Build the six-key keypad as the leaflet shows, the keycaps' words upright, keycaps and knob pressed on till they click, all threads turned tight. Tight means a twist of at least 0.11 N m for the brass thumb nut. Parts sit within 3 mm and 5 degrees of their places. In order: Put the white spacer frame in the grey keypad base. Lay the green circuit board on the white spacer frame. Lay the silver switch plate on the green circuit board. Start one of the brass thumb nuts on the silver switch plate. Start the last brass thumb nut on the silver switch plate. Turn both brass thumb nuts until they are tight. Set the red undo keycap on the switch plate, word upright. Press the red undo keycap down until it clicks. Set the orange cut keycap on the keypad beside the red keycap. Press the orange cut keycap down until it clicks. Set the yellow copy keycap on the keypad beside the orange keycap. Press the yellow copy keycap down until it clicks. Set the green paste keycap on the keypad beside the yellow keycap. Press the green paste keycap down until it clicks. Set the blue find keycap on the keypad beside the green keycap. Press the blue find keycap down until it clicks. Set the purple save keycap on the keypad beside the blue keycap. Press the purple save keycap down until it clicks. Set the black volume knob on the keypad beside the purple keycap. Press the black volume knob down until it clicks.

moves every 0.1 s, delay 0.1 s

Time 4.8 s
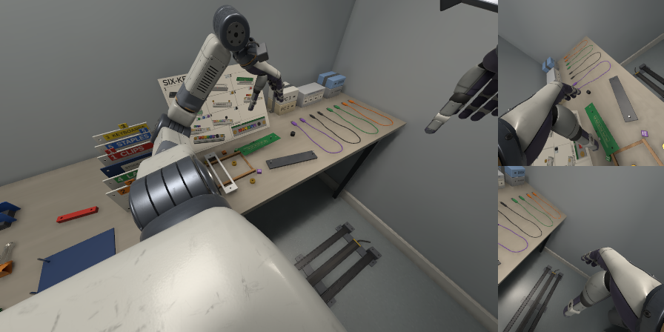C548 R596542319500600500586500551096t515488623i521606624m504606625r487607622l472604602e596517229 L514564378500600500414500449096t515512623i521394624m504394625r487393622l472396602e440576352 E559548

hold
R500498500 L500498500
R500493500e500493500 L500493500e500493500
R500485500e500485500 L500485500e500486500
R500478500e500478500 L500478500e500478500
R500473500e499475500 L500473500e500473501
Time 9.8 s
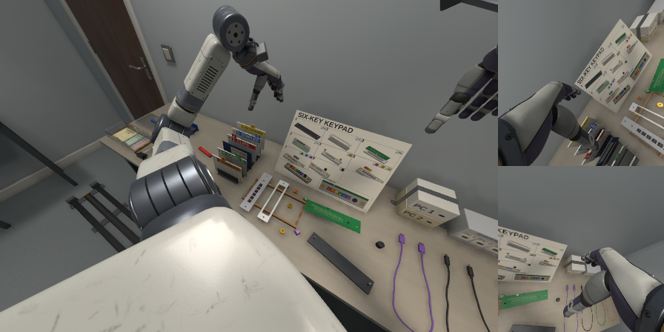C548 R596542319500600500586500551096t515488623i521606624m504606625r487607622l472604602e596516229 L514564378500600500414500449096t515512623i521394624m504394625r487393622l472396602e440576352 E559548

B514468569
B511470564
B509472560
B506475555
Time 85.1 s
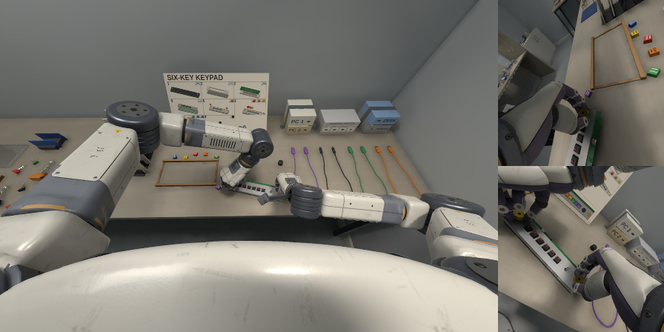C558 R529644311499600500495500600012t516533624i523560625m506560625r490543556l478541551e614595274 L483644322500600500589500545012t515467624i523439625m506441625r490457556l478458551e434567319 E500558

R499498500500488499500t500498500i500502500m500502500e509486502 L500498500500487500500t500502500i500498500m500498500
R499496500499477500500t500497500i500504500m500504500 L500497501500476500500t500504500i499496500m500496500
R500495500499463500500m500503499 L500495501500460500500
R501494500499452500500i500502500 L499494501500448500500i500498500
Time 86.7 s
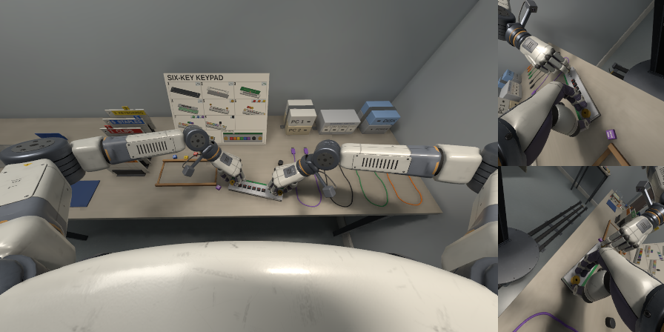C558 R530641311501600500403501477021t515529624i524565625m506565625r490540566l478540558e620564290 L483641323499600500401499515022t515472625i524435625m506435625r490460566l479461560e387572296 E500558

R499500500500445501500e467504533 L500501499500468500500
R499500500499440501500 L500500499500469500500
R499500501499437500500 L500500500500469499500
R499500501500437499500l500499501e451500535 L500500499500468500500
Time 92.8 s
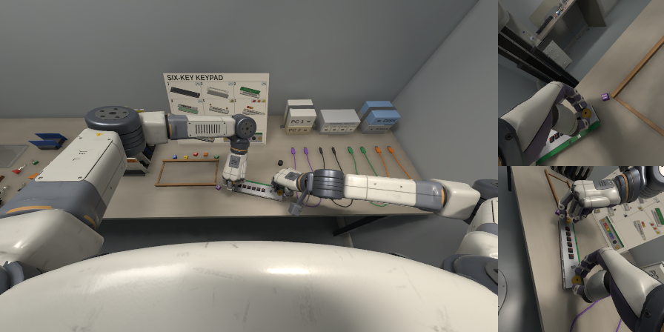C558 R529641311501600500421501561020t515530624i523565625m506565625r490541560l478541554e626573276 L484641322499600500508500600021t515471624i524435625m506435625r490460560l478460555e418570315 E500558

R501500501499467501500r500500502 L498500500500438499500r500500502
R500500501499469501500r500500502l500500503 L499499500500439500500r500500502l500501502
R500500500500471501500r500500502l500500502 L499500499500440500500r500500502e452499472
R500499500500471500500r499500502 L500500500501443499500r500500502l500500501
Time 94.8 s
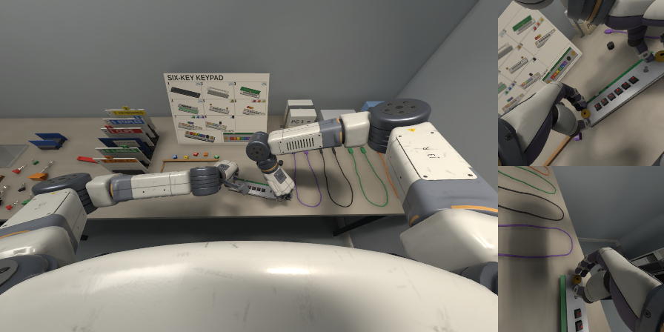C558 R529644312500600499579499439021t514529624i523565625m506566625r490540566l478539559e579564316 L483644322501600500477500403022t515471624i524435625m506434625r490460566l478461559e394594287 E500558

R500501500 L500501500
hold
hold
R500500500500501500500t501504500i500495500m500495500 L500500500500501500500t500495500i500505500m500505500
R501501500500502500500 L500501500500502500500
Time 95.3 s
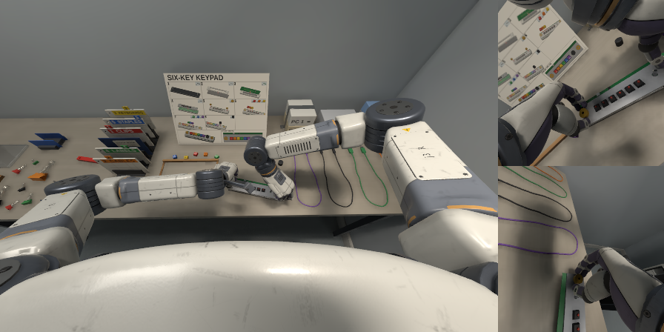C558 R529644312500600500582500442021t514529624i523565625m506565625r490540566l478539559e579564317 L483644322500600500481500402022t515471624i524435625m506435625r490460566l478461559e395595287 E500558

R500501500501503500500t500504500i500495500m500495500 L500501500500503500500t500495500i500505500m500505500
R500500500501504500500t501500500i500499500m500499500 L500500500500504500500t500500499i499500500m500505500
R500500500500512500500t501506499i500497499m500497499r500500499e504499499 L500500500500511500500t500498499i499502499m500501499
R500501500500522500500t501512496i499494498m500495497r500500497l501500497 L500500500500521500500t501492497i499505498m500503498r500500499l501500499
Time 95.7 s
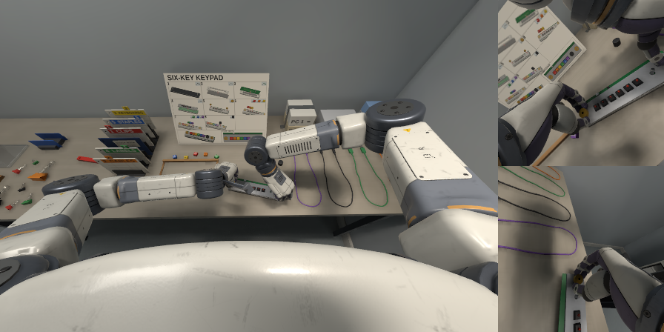C558 R529644312500600500579500438015t515531624i524561626m506562626r490540566l478539559e580564316 L483644322500600500476500403015t515469624i524438626m507440626r490460566l478461559e393593287 E500558

R500500501500539500500t501515495i499493497m499493496 L500500500500535500500t501487496i499507498m500504497r500500497l501500497
R500500500500553500500t502512496i499495498m499495497r500500497e531509487 L500500500500546500500t500488497e476463504
R501500500500561501500t502512497i498492498m500494498r500500497l501501498 L500500501500548499500t500488497m499505498r500500497l501500497
R501500500500563501500l501501498e545505477 L500500501499545499500t500487496i499507498m499506498r500500497
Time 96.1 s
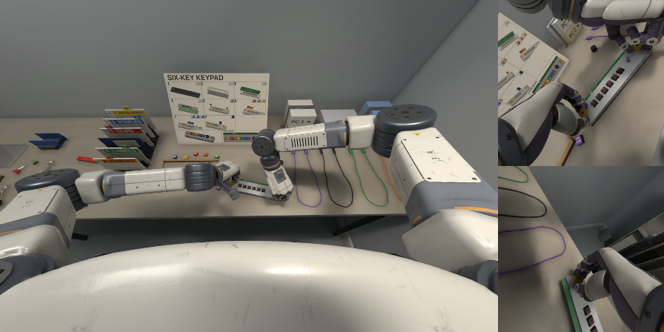C558 R529645312501600500533500406012t515533624i524560625m506560624r490540562l479539556e590567312 L483645322499600500432499427013t515467624i524439625m507440625r490460563l479461557e385581289 E500558

R501500499500563501500t502513496r500500497l500500498 L500499501499539499500t501485496i499508498l501500498
R501500499500563500500t502515495i498492497m500494498l500500498 L500499501500535500500t501485495r500500497l500500498
R500500499500563500500r500501497l500500498e547500465 L500500501500531500500m500506497l500500498
R500500499500562500500l500501498 L500500501500529500500t500485495i498508497r500499497l500500498
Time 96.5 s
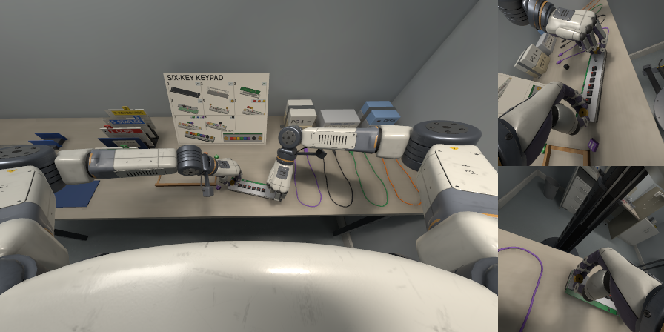C558 R530645312501600500450500414012t514533624i524560625m507560625r490540559l479540553e608568300 L483645322499600500405500470012t516466624i524440626m506441625r490460560l479461554e385568295 E500558

R500500499501558500500i499492497r500501498 L500500501500528500500
R500500499501554500500e532492469 L500500501500530500500
R500500499501546501500r500501499l500501499 L501500501500533500500m500506498r500499499l500499499
R500500500500540501500 L501500501499538500500
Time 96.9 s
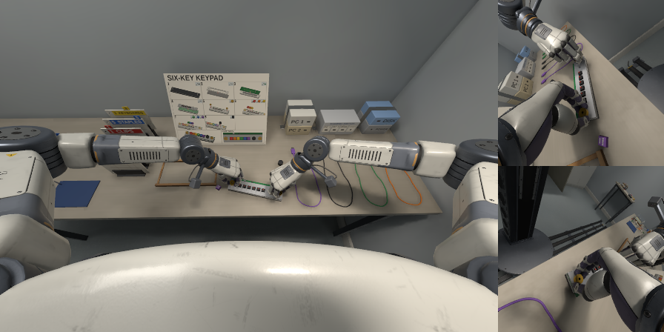C558 R530645312501600500404501473012t514533624i524560625m507560625r490541557l478541552e621566288 L483645323500600500400500509012t516466624i524439625m506441625r490459558l479461552e390565300 E500558

R500500499500534500500 L501500500499545500500
R500500499500531500500t504514495r499501499 L501500500499552500500t499486495r499499499l500499499e535509522
R499500499500530500500 L501500499500559500500
R499500499500530500500 L502500499500562500500e549501527
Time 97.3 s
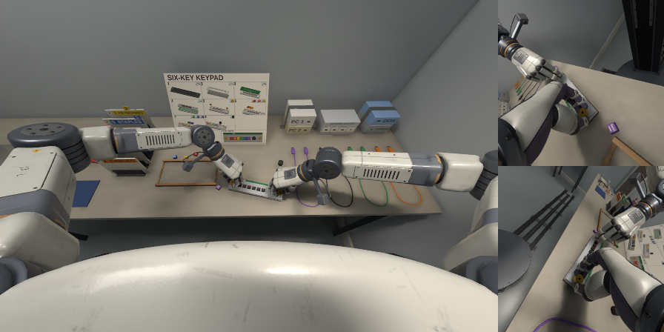C558 R530645311501600500402501519012t514533624i524560625m507560625r490542556l478542551e625567281 L483645323500600500424500565012t515466624i524439625m506440625r490458557l478459551e402569308 E500558

R499500499500531500500 L502499499500564501500
R500500499500533500500 L502499499500564501500e554495523
R500500499500538500500 L501500499500564501500
R499500499501543500500 L501500499500564501500e548491515
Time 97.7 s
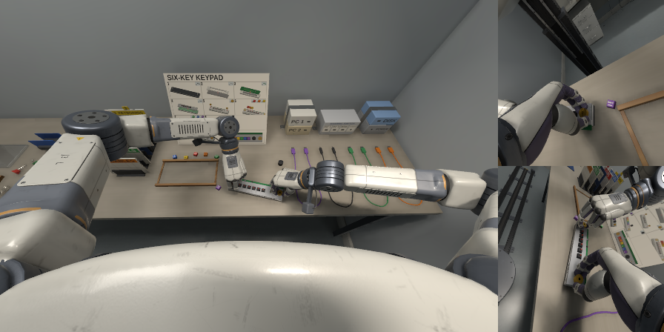C558 R530645311500600499419501558012t515533624i524559625m507560625r489542556l478542551e626575274 L483645322501600500500500600012t515467624i524440625m506441625r490458556l478459551e421568316 E500558

R499500499501549500500 L501499498500564501500
R499500500500552500500e474543502 L501499498500562501500e535487509
R499499500500546500500 L501500499500552501500
R499499500500536499500 L501499499501539501500
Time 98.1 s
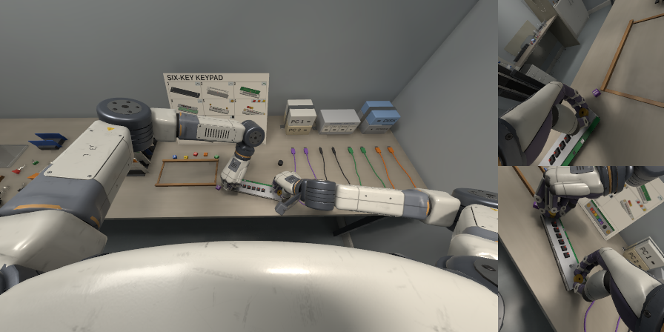C558 R529645311499600500471500596012t515533624i524559625m507560625r489542556l478542551e618590274 L483645322500600499574500567012t515467624i524440625m506441625r490458556l478459551e435563320 E500558

R499499500500521499500 L501499499501522500500
L500499499500509500500
hold
hold
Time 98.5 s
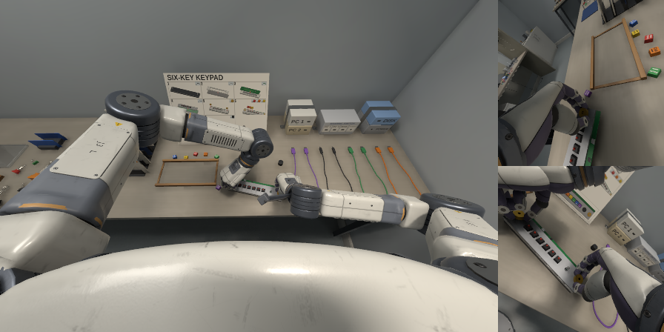C558 R529644311499600500496500600012t515533624i524559625m507560625r489542556l478542551e614596274 L483644322500600499589500545012t515466624i524439625m506441625r490458556l478459551e437562320 E500558

R499499500500499499500t503512497i498494498m499495498r500501500 Lt499489497i499506498m500505498r500499500
R499499500500496499500t501504499i499498499m500498499r500501500 L501499500501497500500t500496499i500502499m500502499
R500497500500488500500t500499500i500501500m500501500r500499500 L501497500501488500500t500501500i500499500m500499500r500501500
R500494500500477500500t500497500i501503500m501503500r500499500 L500494500501476500500t500503500i500497500m500497500r500501500e492501499
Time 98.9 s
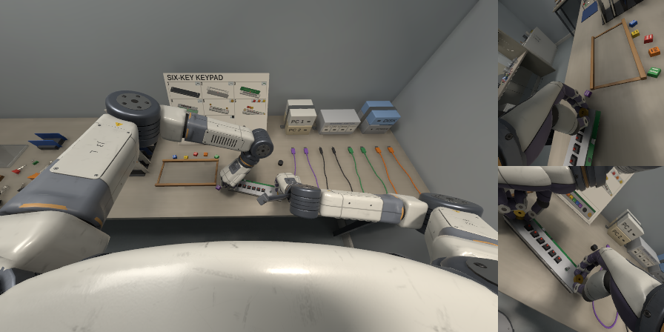C558 R529644311500600500492500600013t515532624i524560625m506560625r490543556l478542551e615594274 L484644322500600500588500548013t515467624i525438625m506440625r490457556l478459551e436563320 E500558

R500492500500463500500i500503500m500504500 L500492500500459500500t500504500i499497500m500497500e482503497
R500493499500452500500 L500493500500445500500e473505495
R501496499499450500500i500502500m500502500r500499502l500499501 L499496501500438500500m500498500r500500502l500501501e465509492
R501497500499453500500i500502500r500498503l500500503 L499498501500437500500m500498500r500500504l500501503e457509488
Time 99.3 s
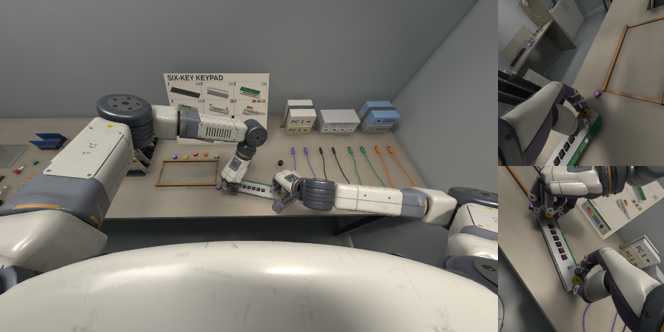C558 R529642311501600500443500582019t515529624i524563625m506564625r490542556l478542551e625579274 L484642322500600500546500589020t515471624i524435625m506436626r490458556l478459551e427564319 E500558

R501499501499459501500t500499500m500501500r500499506l500499503 L498499501500437499500r500501503l501502504
R501500501500463501500l501498505 L498500500500437499500t500501500r500501506l501501505e448506480
R501500500500467501500r500500503l501498504 L498500500500437499500
R500500500500470500500r500500502l500500503 L499500500500438500500r500500504l500500503e448499474
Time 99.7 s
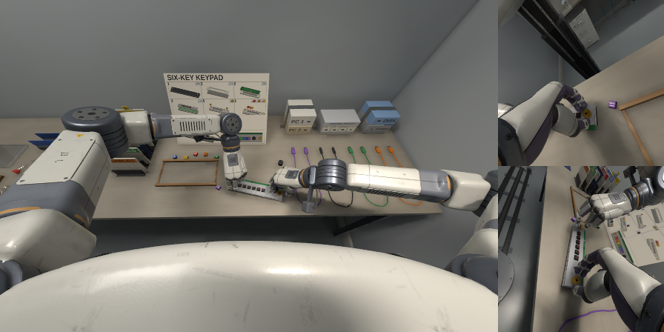C558 R530642311500600500408500540021t515529624i524565625m506565625r490540562l478540556e627569278 L483642322499600500463500593022t515471624i524435625m506435626r490459562l479461556e408567311 E500558

R500500501499471500500r500500502l500500502 L499500500501440500500r500500502
R500500501499471500500r500500502 L499500499501444499500r500500502l500500502
R501500500500469500500r500500502l501500501 L499500499501450499500e467489479
R500500499500466500500l501500501 L500500499501458499500
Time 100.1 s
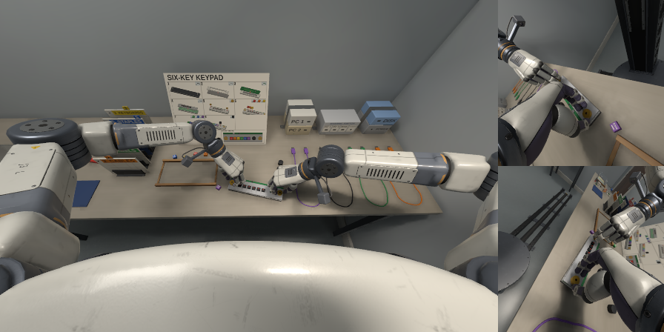C558 R530641312500600500400500502021t515529624i524565625m506565625r490540565l478539559e624564285 L483641323499600500408499538022t515472624i524435625m506435626r490459566l478461559e392565302 E500558

R500500500500459500500 L501500499500464499500
R500500501499452500500e474504529 L501500499500469499500
R499500501499445500500 L500500499500472500500
R499500501500440500500e459504537 L499500499500473500500
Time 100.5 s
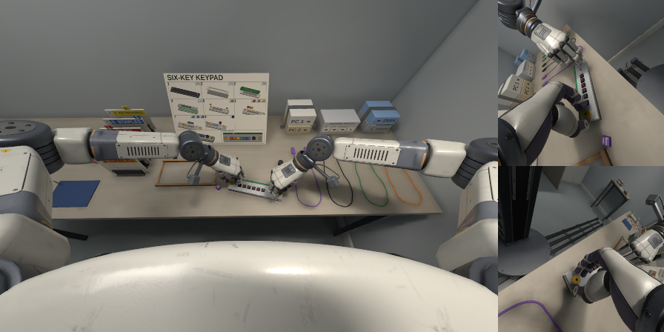C558 R530641312501600500415501447021t515529624i524565625m506565625r490540566l479539559e614566295 L483641323499600500400500492022t515472624i524435625m506435626r490459566l478461559e387562299 E500558

R499500500500436500500 L499500499500471500500
R500500500500436500500e452498535 L500500499500468500500
R500500500500436499500 L500500500500464500500
R500500500500437499500e453495527 L500500500501459500500
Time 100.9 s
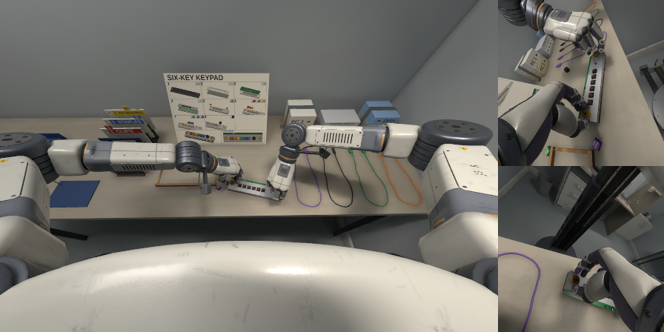C558 R529641312499600500484500401021t515529624i524565625m506565625r490540566l479539559e597566308 L483642322499600499412499453022t515472624i524435625m506435626r490459566l478461559e384571293 E500558

R500501500500436499500 L500500500501453500500
R500502500500438499500e461492518 L501501500501450499500
R500506500500449499500 L501505500501455499500
R500510500500461499500 L501510500501464500500
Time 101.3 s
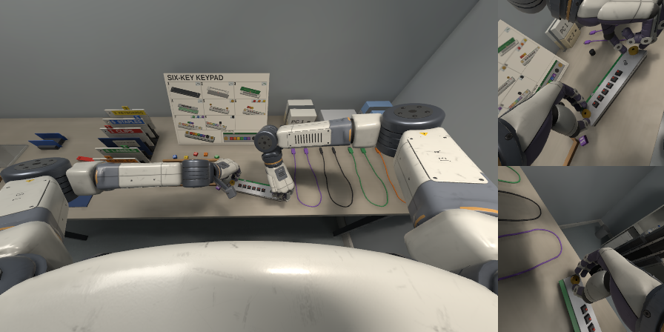C558 R529642311500600500563500423021t515529624i524565625m506565625r490540566l479539559e582564316 L483642322500600500456500410022t515472624i524435625m506435626r490459566l478461559e390586290 E500558

R500509500501478500500 L501509500500479501500
hold
R500501500500499500500
hold
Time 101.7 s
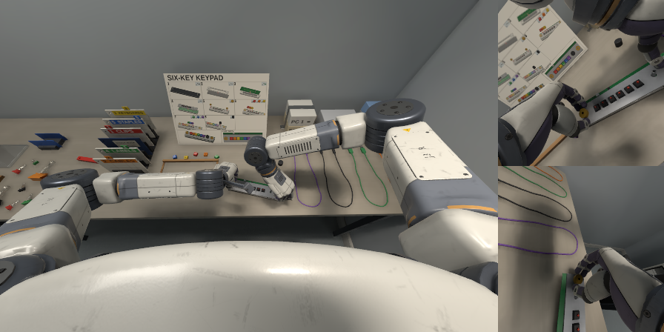C558 R529644311500600500582500442021t515529624i524565625m506565625r490540566l479539559e579564316 L483644322500600500480500402022t515472624i524435625m506435626r490459566l478461559e394592290 E500558

hold
R500500500500501500500t500504500i500496500m500495500 L500500500500501500500t500496501i500505500m501505500
R500500500500502500500 L500500500500502500500
R500500500500503500500t500504500i500496500m500495500 L500500500500503500500t500495500i500506500m500506500
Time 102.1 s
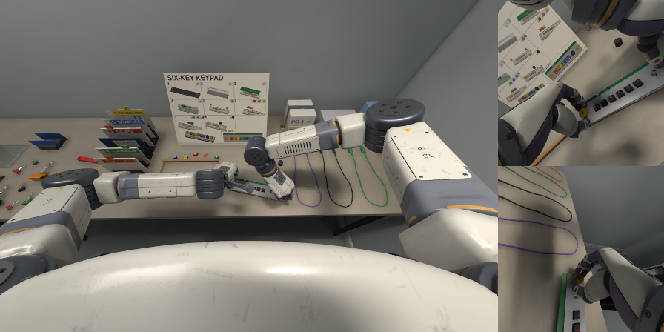C558 R529644311500600500581500442018t515530624i524563625m506563625r490540566l479539559e579564316 L483644322500600500479500402018t515470625i524437626m506437626r490459566l478461559e394591290 E500558

R500500500500504500500t500499500i500496500m500500499 L500501500500504500500t500494500i500501500m500501500
R500500500500512500500i500495500m500501499 L499501500500511500500t500493498i499503499m500503498
R500501500501522500500t501504499i499499500m500497499e510502497 L499501500500521500500t501488496i499506498m500506497r500500497l501499498e485482500
R500501501501539500500t501509498i498497499m500494499r500500498l500500498 L500500501500536500500t501484494i498509497m499509496
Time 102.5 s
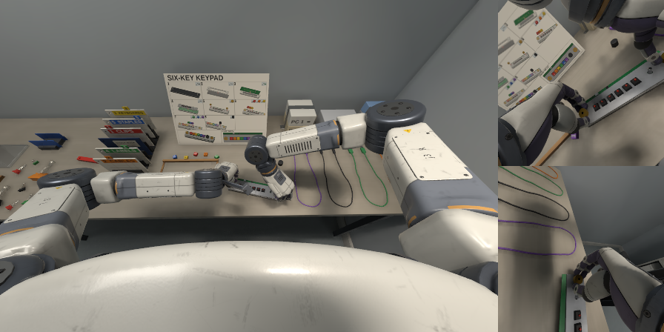C558 R529644311500600500577499436016t514530624i525560626m506562625r490540566l479539559e580565316 L483645322500600500472500404014t515467625i524439626m506439626r490459566l478461559e393590290 E500558

R500500501500553500500t501507498i499498498m500495499r500500497e530507487 L500500501500547500500r500500497l501499497
R501500500500561501500t501507498i499496498l501500497 L500500501500549500500r500500497
R501500500500563501500t501508498i499495498m499495498r500500497e544506477 L500500501500545500500i499508497m500507497l500500498
R501500500500563500500t501509498r500500497l501501498 L500500501499540500500r500500497l500500498
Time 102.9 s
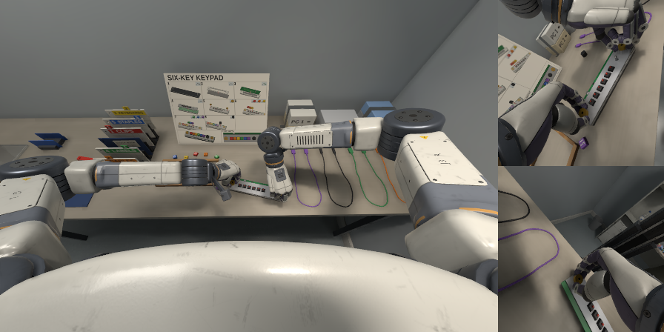C558 R529645312500600500513500401013t515533624i524560625m507561625r490540563l479539557e595568309 L483645322499600500421500439012t516467624i523440625m506440625r490459562l479460556e385574293 E500558

R500500500500563500500t501510498m500494498l500500498e547500470 L500500501499535499500
R500500500500563500500t501511496i499494498r500500497l500500498 L500499501499531499500t500485495r500499497l500499498
R500500500500562501500t501510497i499495499l500500498 L500499501500527500500e514471520
R500500500501559501500t501511496i499494498m499494497r500501497l500501498 L500500501500526500500r500499497l500499498
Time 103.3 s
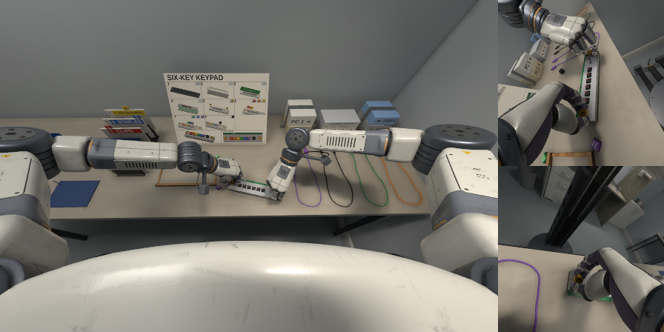C558 R530644312501600500433501426012t515533624i524560625m507560625r490540560l479540554e612568296 L483645322500600500402500480012t516467624i524440625m506440625r490459559l478459553e388560300 E500558

R500500500501554500500t500509497i499495498l500501498 L500500501500527500500
R500500500500547500500t500511497i499494498e524492475 L500500501500531500500
R500500500500540501500t501512496m500493497r500501499l500501499 L501500501500536500500t499485495r499499499l500500499
R500500500500535501500t502513496i498494498l500501499 L501500501500544500500
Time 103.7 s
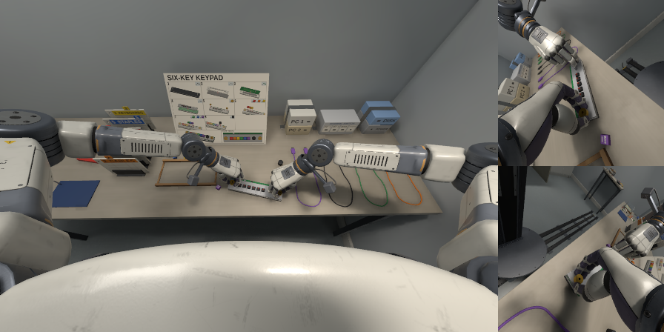C558 R530644312501600500401501487012t514533624i524560625m506560625r490541557l478541552e623566286 L483645323500600501402499519012t516466624i524440625m506440625r490458557l478459552e393561304 E500558

R500500500500531500500t501508498i499496499m500495498r500501499 L501500500499551500500
R500500500500529500500r500501499 L501500499499558501500e541509523
R500500500500530500500 L502500499499563501500
R500500499500532500500r499501499 L502499499500565501500e555499526
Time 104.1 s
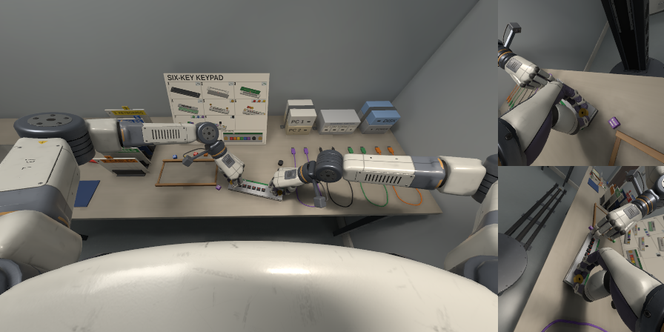C558 R530645311500600500404500529012t514533624i524560625m506560625r490542556l478542551e626569279 L483645323500600501437499578012t515467624i524440625m506440625r489458556l478459551e407565311 E500558

R500500499500534500500 L502499498499565501500
R500500500501538500500t501510497m500494498 L502499498500565501500e553494518
R500500500501542500500t502512497i499495499 L502499498500565501500
R500500500501548500500t502513496i499495498m500493497 L502499498500566501500e545489511
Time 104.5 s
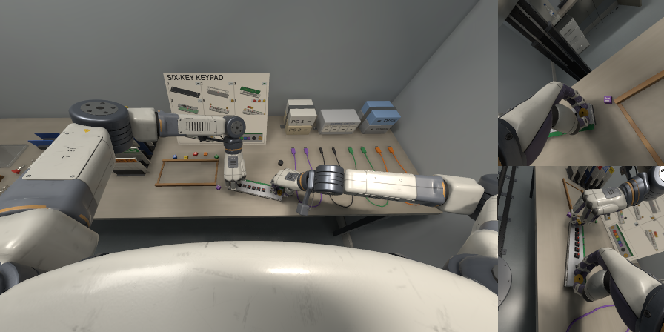C558 R530645311500600500428500570012t514533624i524560625m506560625r489543556l478542551e625579273 L483645323501600501519499598012t516467624i524440625m506440625r489458556l478459551e426563318 E500558

R499500500500552500500t502514496i498494498m500492497 L501499497500564501500
R499500500500547500500e470540506 L501499498500554501500
R499500500500536499500 L501499498500539501500
R499500500500520499500 L501499499500522501500
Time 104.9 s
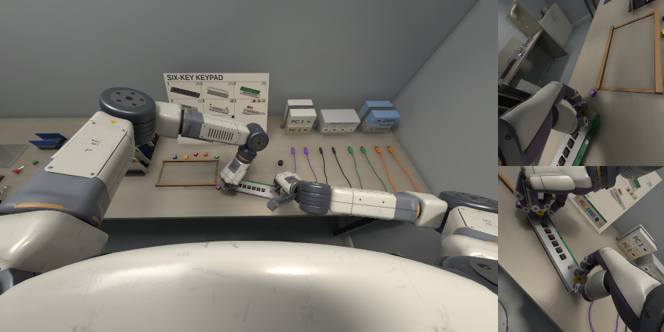C558 R529644311499600500484500599012t514533624i524560625m506560625r489543556l478542551e616594274 L483645322501600500583499556012t516467624i524440625m506440625r489458556l478459551e437559321 E500558

R500500500500508499500
hold
L501499499501501501500
hold
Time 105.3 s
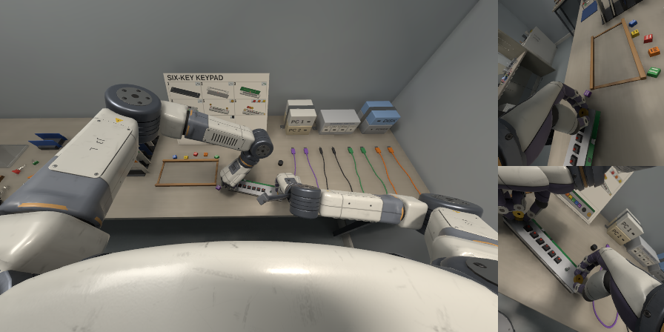C558 R529645311500600500496500600012t514533624i523560625m506560625r489543556l478542551e614596274 L483645322500600500589500545012t516467624i524440625m506440625r489458556l478459551e438559321 E500558

Lt498485495m500506498
Rt501507498i500497499m500496498 L501499499500499500500t499492498i499504499m500503499
R500499500500499500500t499500500i500499500m500499500 Lt501500500i500501500m500501500
R500498500500493500500t500498500i500502500m500502500 L500498499500492500500t500502500i500498500m500498500
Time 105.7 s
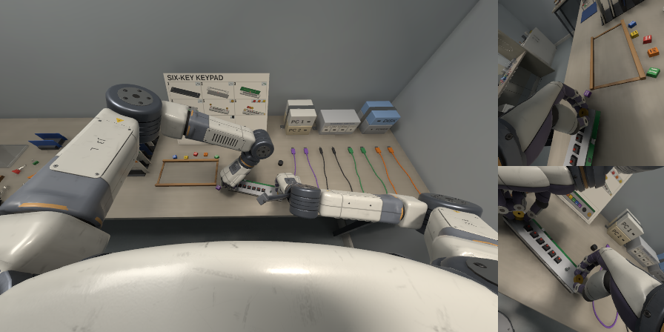C558 R529645311500600500495500600013t514532624i524560625m506560625r489543556l478542551e614596274 L484645322500600500589500545013t515467624i524439626m506440625r489458556l478459551e438559321 E500558

R500496499500484500500t500496500i500504500m500504500 L500495500500482500500t500504500i500496500m500496500e495499500
R500494499500470500500 L500493500500467500500
R500493499500456500500 L500492501500451500500
R501494500500449500500t501500500i500501500m500501500r500499501l500499501e528453499 L499495501500440500500t500501500r500501502l500500501e465509493
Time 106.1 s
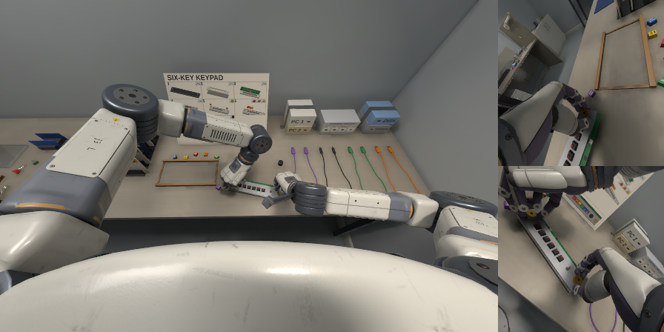C558 R529643311501600500468500595020t513528624i524563625m506564625r489543556l478542551e621586274 L484643322500600500571500570020t516471624i524435626m506436626r489458556l478459551e433560320 E500558

R501496500499451500500i500501500m500501500r501497503l500500503 L499497501500436500500r500500504e460508491
R500498500499457501500t501500500i500501500r500498506l501498505 L499499501500436499500m500499500r500501503l501502505
R500499500499461501500i500501500r500499504l501499503 L499499500500435499500t499501500r500501506l501501503e448505483
R500499501500465501500r500500503l501498504 L498500500500435500500l501502505
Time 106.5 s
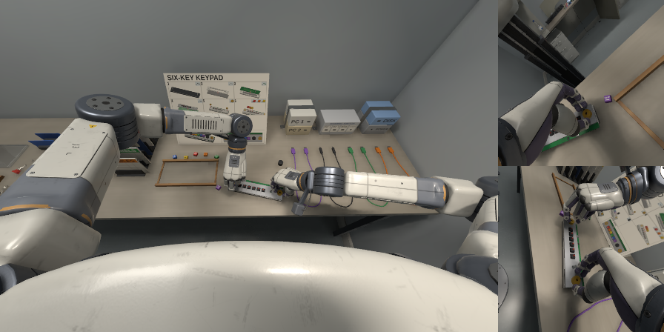C558 R529642311501600500418501557021t514529624i524564625m506565625r490540560l478540555e627572276 L484642322500600500493500600021t516471624i524435626m506435626r490459560l478460554e416563316 E500558

R500499501500468501500r500501504l501499504 L498500500500435500500r500501505l501501504e446498476
R500500501500470500500l501499503 L499500500501438499500r500500502
R500500500500471500500r500500503l500500502 L499500500501442499500r500500502l500500502e456492475
R500500500499470500500 L499500499501448499500
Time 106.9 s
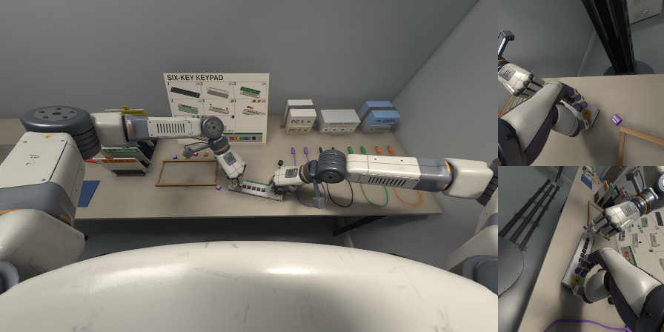C558 R530641311501600500401501517022t515528624i524565625m506565625r490541564l479539559e625565283 L483641323499600500420499559022t515472624i524435626m506435626r490460565l479461559e397562307 E500558

R500500500499467500500r500500501 L499500499501455499500e477484486
R500500500500462500500 L500500499501463499500
R500500500500455500500 L500500499500469499500
R500500500499449500500 L500500498499473500500
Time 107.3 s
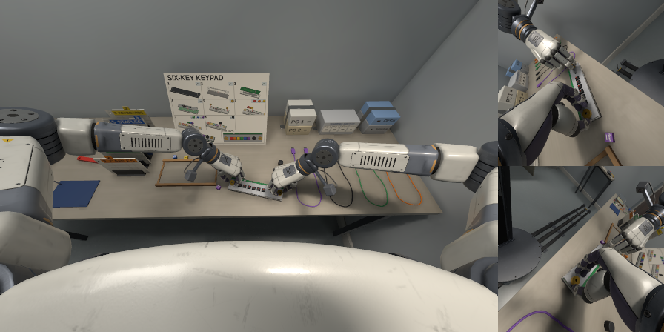C558 R530641312501600501405501470022t515528624i524565625m506565625r490540566l479539560e619565291 L483642323499600501400499505022t515472624i524435626m506435626r490460566l478461560e390556303 E500558

R499500500499443500500 L500500498499475500500
R499500500499438500500e457503537 L500500499500474500500
R499500500500436500500 L500500500500471500500
R499500501500435500500e452496534 L500500500500466500500
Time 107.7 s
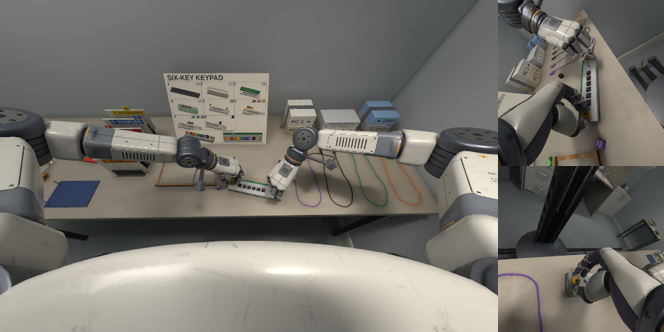C558 R529642311500600500453500412022t515528624i524565625m506565625r490540566l479539560e604567304 L483642322499600500405499470022t515472624i524435626m506435626r490460566l478461560e386561298 E500558

R500500501500436500500 L500500500501461500500
R500500501500436499500e455493525 L500500500501455500500
R500501500501436499500 L500500500501449500500
R500504500501443499500e464492516 L501503500501451500500e522540500
